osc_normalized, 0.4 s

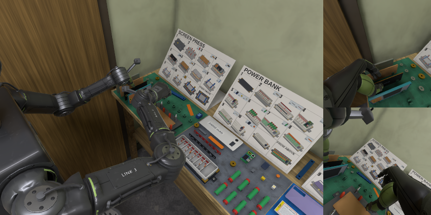R 623 82 152, 38 16 -91, 87 25 42, 58, tips 15 -3 124, 15 97 125, 6 44 74, -10 41 65, -21 39 60. L 601 297 109, 47 -2 -88, -5 -100 0, 19, tips 15 -30 125, 23 -64 126, 6 -64 125, -10 -40 66, -22 -39 59. Base. Camera 116 -487 862, 47 52 -72, 75 -66 1

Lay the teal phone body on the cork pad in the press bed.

[0.052, 0.048, 0.151, 0.099, -0.481, 0.414, -0.22, 0.000, 0.000, 0.000, 0.000, 0.000, 0.000, 0.000, 0.000, 0.000, 0.000, -0.002, 0.006, 0.000, 0.000, 0.000, -0.012, -0.179, -0.142, 0.000, 0.000, 0.000, 0.61, 0.000, 0.000, 0.000, 0.000, 0.000, 0.000, 0.000, 0.000, 0.000, 0.000, 0.000, 0.000, 0.000, 0.000, 0.000, 0.000, 0.000, 0.000]
